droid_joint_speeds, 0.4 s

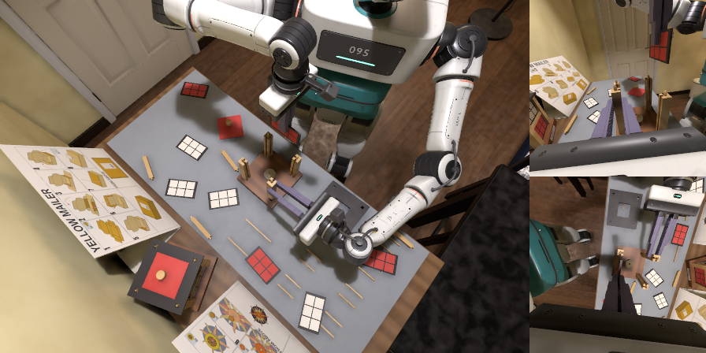R joints 123 35 -90 107 -58 100 9, 368 -123 286, 0 0 -100, 91 -41 0, 3. L joints 68 10 -62 50 -47 81 -84, 497 -105 170, -39 -89 -25, -92 40 0, 19. Torso joints 373. Base. Camera 717 -52 894, -32 -12 -94, -31 95 -1

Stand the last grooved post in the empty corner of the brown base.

[0.00, 0.00, 0.00, 0.00, 0.00, 0.00, 0.00, 1.00, -0.01, 0.00, 0.00, 0.01, 0.00, -0.01, -0.01, 0.92, 0.000, 0.000, 0.000, 0.000]
